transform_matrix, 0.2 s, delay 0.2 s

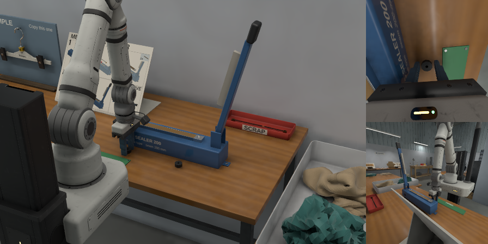R 384 33 816, -1 0 -100, -100 4 1, 35. Base. Camera -928 -828 1803, 78 38 -49, 43 -90 -1
matrix: -0.035 -0.999 -0.011 0.384 -0.999 0.035 0.002 0.033 -0.002 0.011 -1.000 0.816; gripper: 0.035
base: 0.000 0.000 0.000

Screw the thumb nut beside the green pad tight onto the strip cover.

matrix: -0.035 -0.999 -0.010 0.384 -0.999 0.035 0.003 0.033 -0.002 0.010 -1.000 0.820; gripper: 0.017
